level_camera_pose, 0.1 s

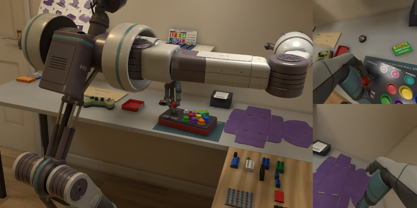R 629 447 1473, 0 100 0, 61 0 79, 119, tips 21 -14 152, 30 130 154, 6 130 155. L 127 621 1620, 14 89 -44, 44 -45 -78, 42, tips 21 -27 153, 33 -89 155, 9 -89 154. Base. Camera 729, 2 36 93, 100 -5 0
R657612618500600500561500579119t500500500i500500500m500500500 L532655655514589456544455422042t500500500i500500500m500500500 B500500500

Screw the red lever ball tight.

L532656655514589457545455423042i500499500
